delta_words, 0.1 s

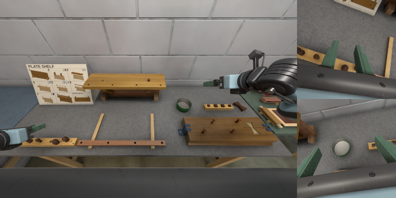R 323 285 364, -6 67 74, 100 0 8, 110. L -512 418 216, -10 68 73, 99 0 13, 33. Base. Head 0 47. Camera 1400, 0 73 68, 100 0 0

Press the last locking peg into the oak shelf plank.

R right 0 L left 45 down 10 near 24 tipaway 1 B500500500
